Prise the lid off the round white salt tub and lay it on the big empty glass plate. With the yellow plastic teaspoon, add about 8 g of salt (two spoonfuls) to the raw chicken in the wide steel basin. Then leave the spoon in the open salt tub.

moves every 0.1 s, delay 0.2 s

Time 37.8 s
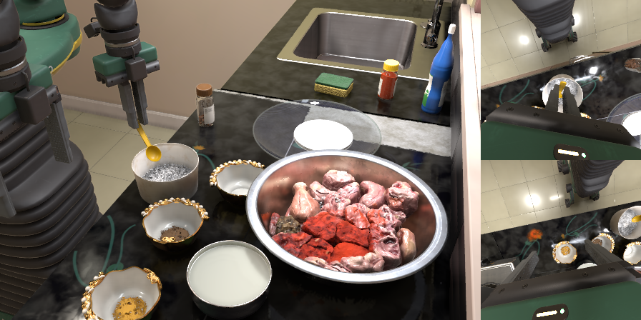C536 R433600376500600500531500595110e375506422 L450625456504600496575499566011e408510509

Le518503511
Le520505514
Le521506514
Le522508515
Le523509515
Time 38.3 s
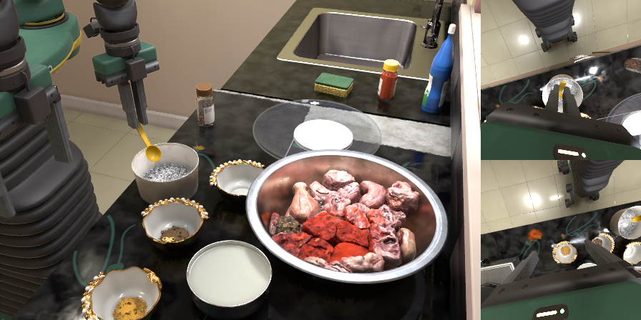C536 R433600376500600500531500595110e375506422 L450625456504600497575499566011e413511513

Le523511515
L499499501e524513515
Le526516516
Le527519516
Le527523516
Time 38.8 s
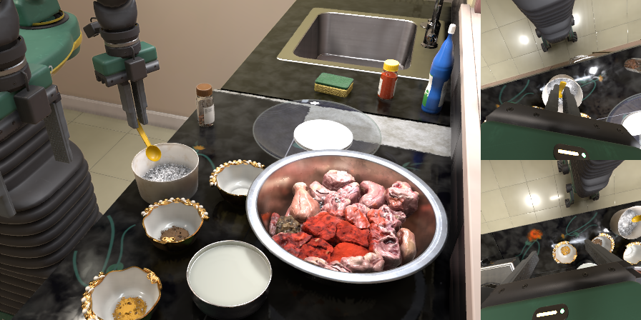C536 R433599376500600500531500595110e375506422 L450625456504600496575499566011e424515522

Le527526516
Le527530515
Le527534513
L499501501501500501500e524535509
L499511502503499504500e515528496
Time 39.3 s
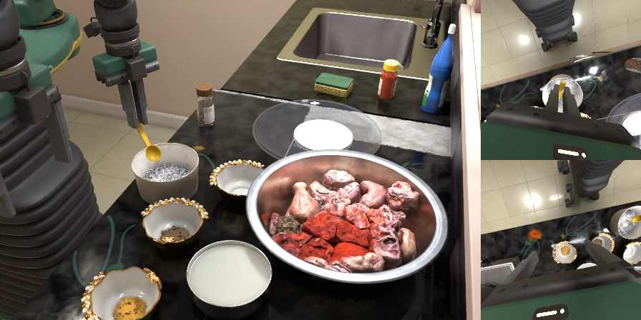C536 R433599376500600500531500595110e375505422 L450625456504600496575499566011e438528531

L498523502506499506500e509523485
L498526502507500506500e507522481
L499524501505500504500e506520484
L499520500503500502500
L500516500
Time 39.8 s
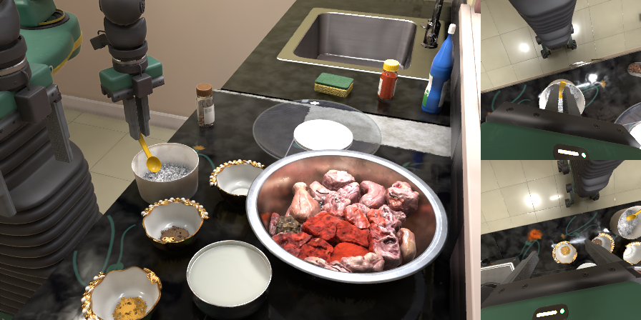C536 R434599376500600500531500595110e375506422 L450633456496600504574500567011e447542529

L503510497498500499500
L506505494496500498500
L507502493496500497500
L508501492496500496500
L507501492495500495500
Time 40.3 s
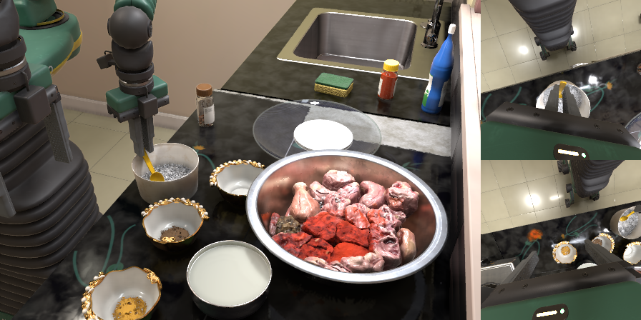C536 R433599376500600500531500595110e375506422 L451641454496600504574500567011e448547525

L505502494493500494500
L504503496490500492500e501494513
L503504498488500490500e500492516
L502504499487500489500e498489515
L501503500488500489500e497489513
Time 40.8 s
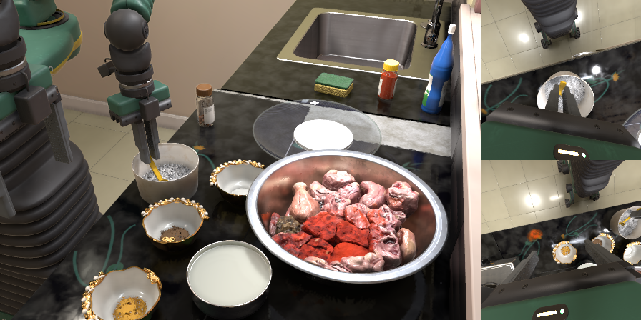C536 R433599376500600500531500595110e375505422 L455643450506600493574500567011e448545528

L500498501491500492500
L499493500494500496500
L499488501496500498500
L499486503497500497500
L498486505495500495500
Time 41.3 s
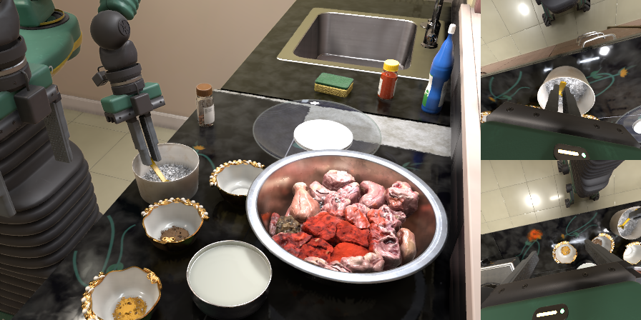C536 R433599376500600500531500595110e375506422 L455643450522595476574500567011e446540534

L498488507491500492500
L498490509489500490500
L498492509487500489500
L499494507486500488500
L500495505486500488500e515529523
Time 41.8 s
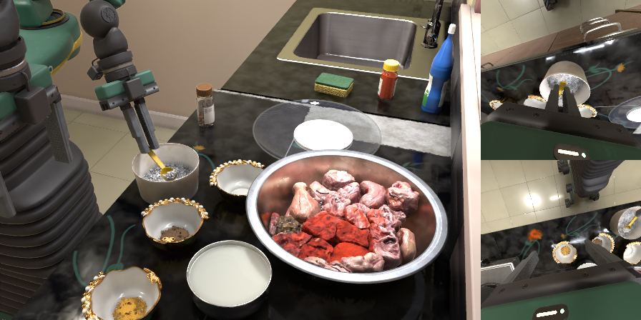C536 R433599376500600500531500595110e375506422 L455637452532588464574500567011e443533540

L501494504486500488500e516537522
L501493502486500488500
L500495501491500492500
hold
hold
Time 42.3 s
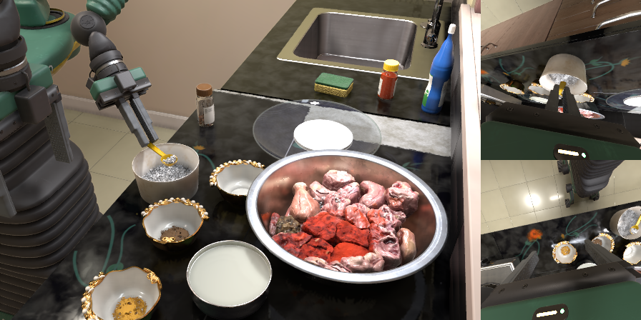C536 R434599376500600500531500595110e375506422 L455635454549567445574501567011e449546551

hold
hold
L515490493498497498500
L531482485497493496500
L538478482496492495500
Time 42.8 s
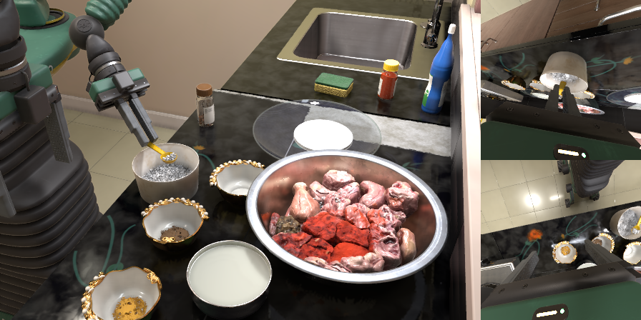C536 R433599376500600500531500595110e375506422 L455635454551564443574501567011e449548552

L538478481496492494500
L538479481495492494500
L537480482495492494500
L537482482495492494500
L537484482496492494500
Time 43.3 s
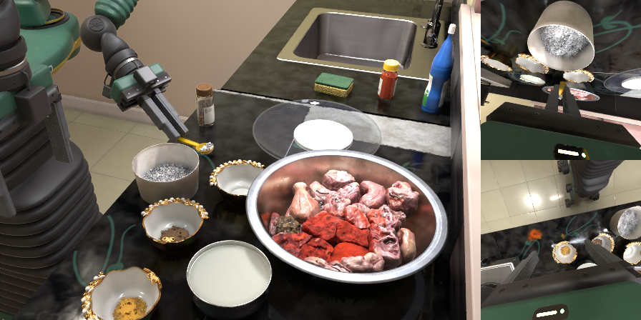C536 R434599376500600500531500595110e375505422 L474625445564556447564499577011e450548546

L537487482496493493500
L537489482495493492500
L537492482495492492500
L537495482495492492500
L537497482495493491500
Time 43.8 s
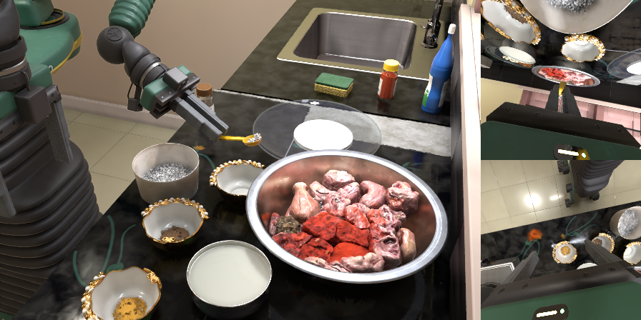C536 R433599376500600500531500595110e375505422 L495618435577543453553499585011e451552536

L537499482496493490500e496517468
L537500483496493490500e492513461
L537500482495493491500e488512458
L537500482495493491500e484515455
L534500484499494490500e479515454
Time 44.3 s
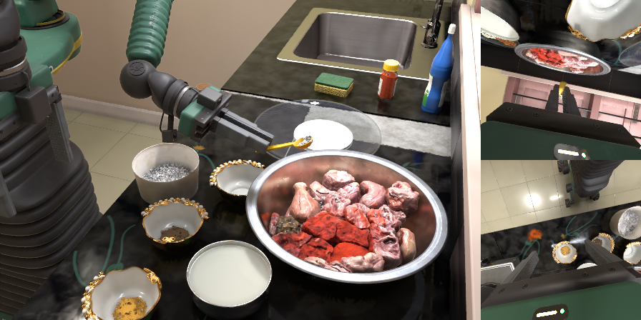C536 R434599376500600500531500595110e375506422 L516617425589527462540498592011e450561519

L520499490518500487500e475498457
L505497497538505485500e475483465
L499494502547506484500e478482473
L498496503548506484500
L499498503549506484500
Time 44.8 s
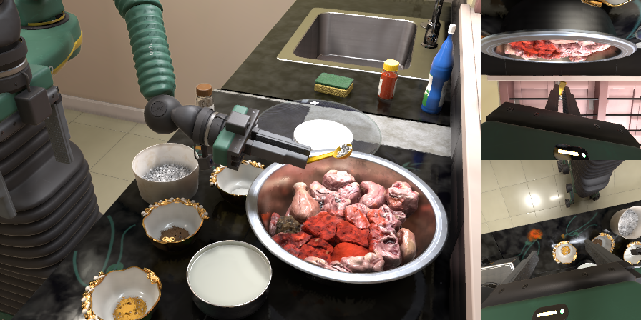C536 R434600376500600500531500595110e375505422 L531618417594514469534469589011e439562497

L500499502549507484500
L500499501548507484500
L499498502548507483500e491501490
L498498502548507483500e493501493
L499498502548507483500e497502497
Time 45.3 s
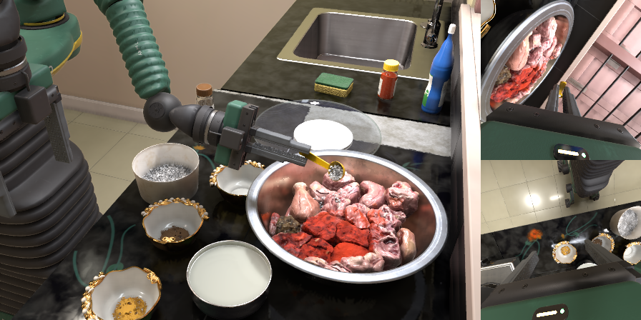C536 R434600376500600500531500595110e375505422 L531617417594514469522405522011e432558489

L499498502549507483500e500503499
L499499502549507484500e501503499
L499499502548507484500e501503499
L499498501545507484500e501504499
L499498501528505490500
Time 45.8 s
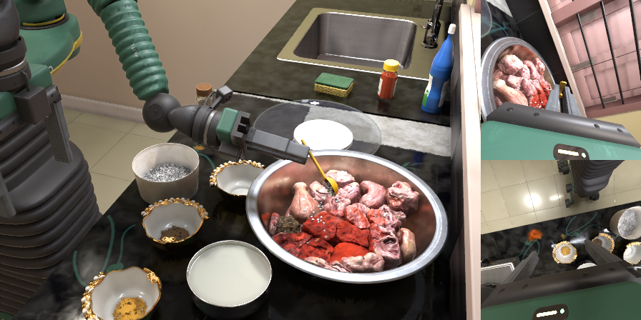C536 R433599376500600500531500595110e375505422 L531617418594514470491424436011e430557487

L499498501510502496500
L499498502
hold
hold
hold
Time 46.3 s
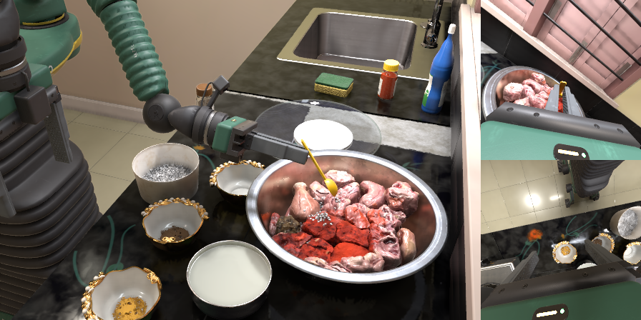C536 R433600376500600500531500595110e375505422 L530617418594514469477460411011e430557487

hold
L499498501479497507500
L499498501458493515500e512506510
L500498502450492517500
L500498502450493517500
L499498502450493516500
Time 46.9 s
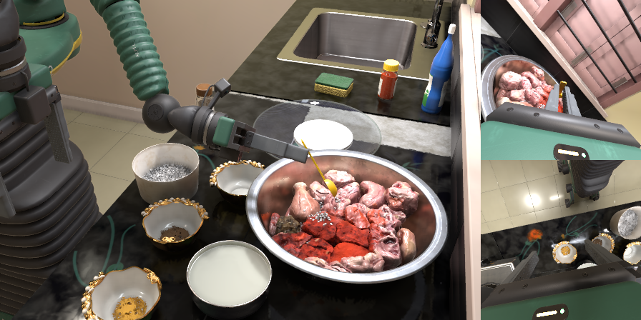C536 R433600376500600500531500595110e375505422 L530617417594514470487433427011e432558489

L499499502450493516500e512510512
L499498501450493517500
L500497501450493517500e506505507
L499498502450493517500e502503500
L499498502449493516500e500502500
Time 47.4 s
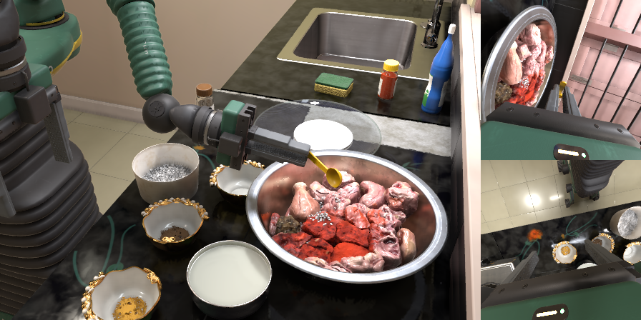C536 R433599376500600500531500595110e375505422 L530617418594514470519402512011e438561496

L499498502449492517500e499502497
L496499503454493517500e498496499
L480498510472497517500e499473508
L463497520491501518500
L455496527500503518500
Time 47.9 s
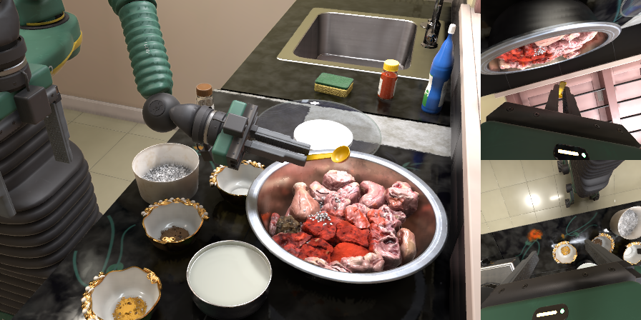C536 R433600376500600500531500595110e375505422 L530617418594515469534460585011e438560496

L453497527502503518500
L454498526502503518500
L456498525503504518500
L457499525504504518500
L457500524504504518500
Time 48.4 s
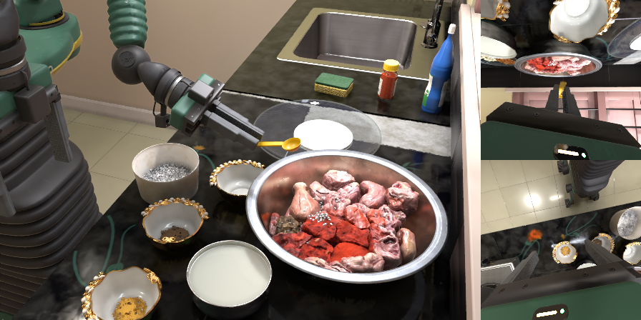C536 R433599376500600500531500595110e375506422 L508617429584541464547480586011e436535509

L457501524505505517500
L457503524506506516500
L458505524507506516500
L459507523508506516500
L460509522509507515500
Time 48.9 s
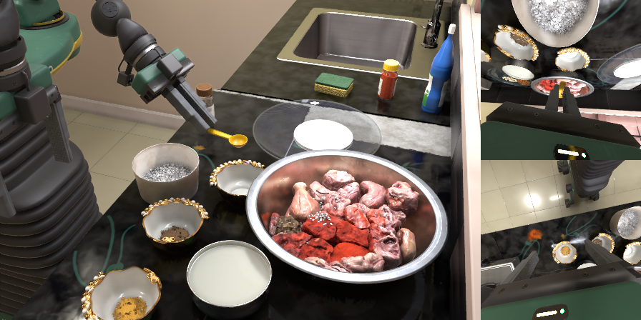C536 R433599376500600500531500595110e375506422 L485618442564567462558490581011e426517522

L461510521509508514500
L464511519509508514500
L467513517508507513500
L474517513507506511500
L481520508505505508500
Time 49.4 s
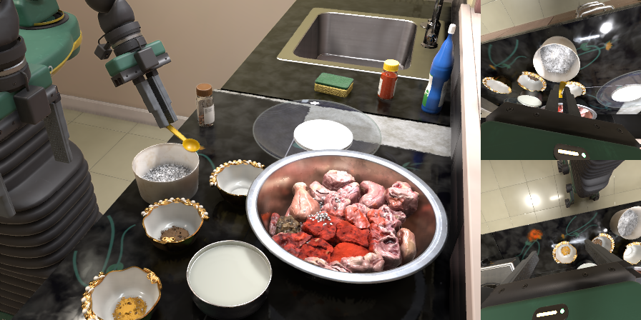C536 R433599376500600500531500595110e375506422 L464623453539586467569496572011e417509527

L490523503503503505500
L497525499e517515489
L501525497e516516486
L502524497500501500500e512515484
L502520497e508512486
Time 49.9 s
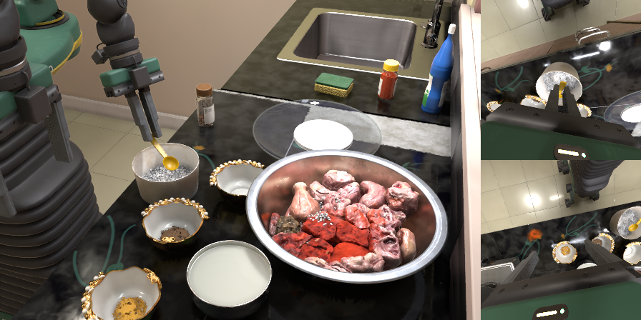C536 R433599376500600500531500595110e375506422 L456635456525593472574500567011e425514526

L502514499
L501506500
hold
hold
L499499502
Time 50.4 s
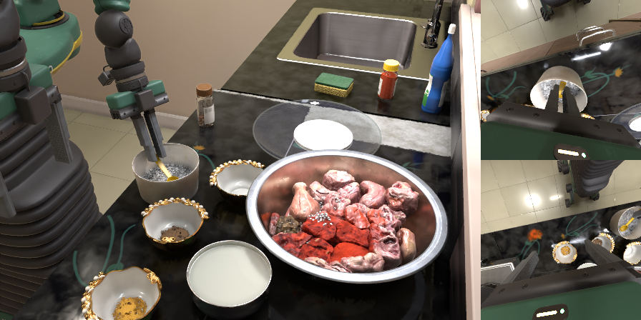C536 R433600376500600500531500595110e375505422 L458644454525593472575500566011e429520520

hold
hold
hold
L499498502500499500510
L499498502500499500513
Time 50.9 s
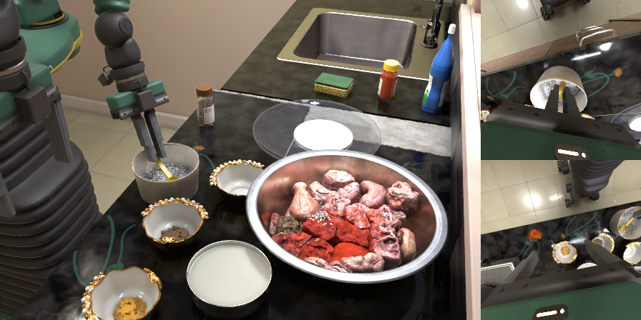C536 R433599376500600500531500595110e375506422 L458645454525593472575500566011e429520520

hold
L498498502
L496490504
L495481507499500500509
L494473508
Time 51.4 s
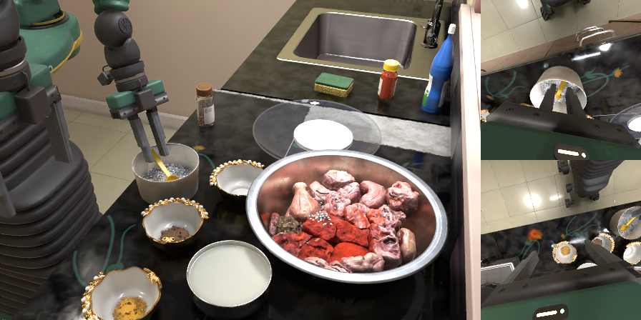C536 R433600376500600500531500595110e375506422 L457644454525593472574500567024e428519520

L493467508500500500518
L494461508
L494458508500500500523
L494455507e483485528
L494457507
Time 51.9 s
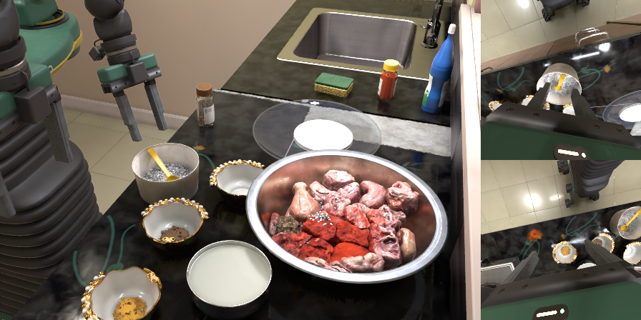C536 R433599376500600500531500595110e375506422 L455629457525593472574500567051e421510529

L496473505
L498490502500500501500
hold
hold
hold
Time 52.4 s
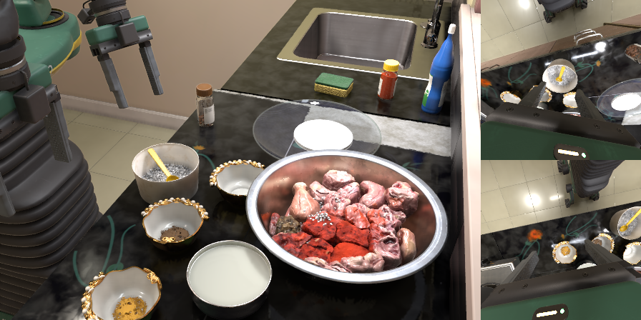C536 R433599376500600500531500595110e375506422 L452613460525593472574500567070e413504539

hold
hold
hold
L499498501
hold
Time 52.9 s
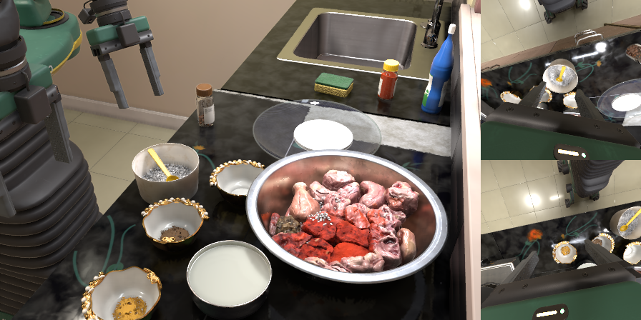C536 R433599376500600500531500595110e375506422 L452613460525593472574500567070e413505539

hold
hold
hold
hold
hold
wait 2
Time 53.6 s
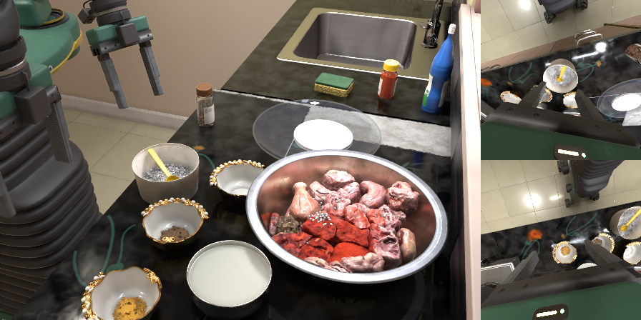C536 R433599376500600500531500595110e375506422 L452613460525593472574500567070e413505539

hold
hold
hold
hold
hold
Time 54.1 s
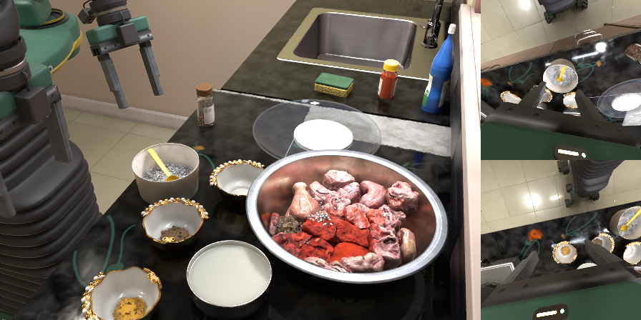C536 R433599376500600500531500595110e375506422 L452613460525593472574500567070e413505539

hold
hold
hold
hold
hold
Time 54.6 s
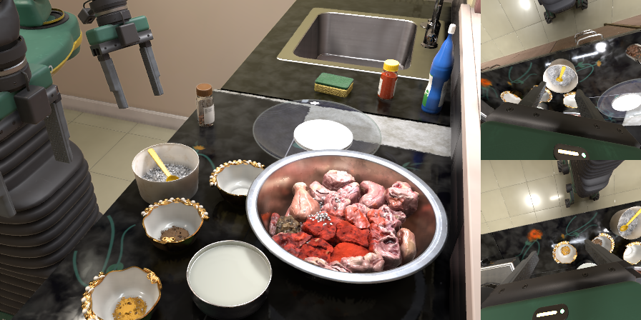C536 R433599376500600500531500595110e375506422 L452613460525593472574500567070e413505539

done
